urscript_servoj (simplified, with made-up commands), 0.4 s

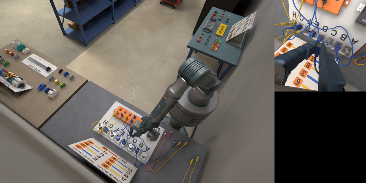R joints 70 39 118 -73 13 42, 169 -539 180, -9 -38 -92, 65 68 -34, 12. Torso joints 400. Base. Camera 493 -655 1254, -52 18 -84, 25 97 5
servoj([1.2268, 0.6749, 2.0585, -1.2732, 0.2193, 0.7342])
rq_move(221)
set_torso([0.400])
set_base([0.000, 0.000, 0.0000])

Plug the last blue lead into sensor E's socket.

servoj([1.3633, 0.7053, 2.0062, -1.3750, 0.0169, 0.7872])
rq_move(255)
